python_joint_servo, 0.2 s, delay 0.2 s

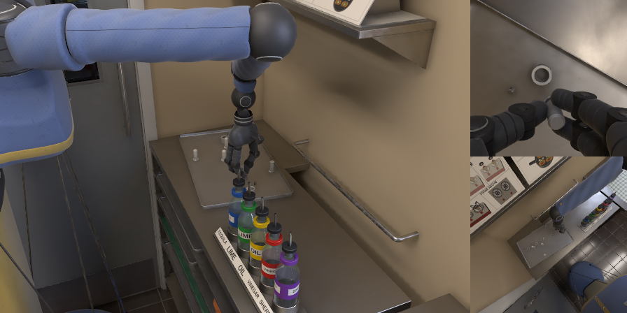R joints 95 25 -121 107 -61 -4 -31, 687 -87 95, 0 0 -100, -94 -33 0, 1, tips 0 -11 176, 15 12 178, -15 14 178. Torso joints 906. Base. Camera 197 -1327 919, 30 81 -50, 94 -35 0
arm.servo_j([1.650, 0.445, -2.106, 1.859, -1.073, -0.077, -0.534])
arm.gripper.move(0.001)
arm.move_thumb(0.000, -0.011, 0.176)
arm.move_index(0.015, 0.012, 0.178)
arm.move_middle(-0.015, 0.014, 0.178)
torso.move(0.906)
base.move(0.000, 0.000, 0.000)

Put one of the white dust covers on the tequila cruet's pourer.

arm.servo_j([1.758, 0.582, -2.114, 2.001, -1.122, -0.022, -0.526])
arm.gripper.move(0.000)
arm.move_thumb(0.000, -0.005, 0.174)
arm.move_index(0.015, 0.006, 0.176)
arm.move_middle(-0.015, 0.009, 0.176)
